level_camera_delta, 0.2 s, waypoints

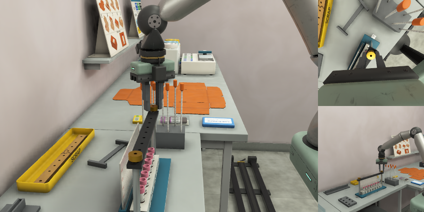R -17 264 852, 0 100 0, 87 0 49, 26. Camera 442, 0 30 95, 100 0 0

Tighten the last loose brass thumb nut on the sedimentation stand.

R500500500500552500496
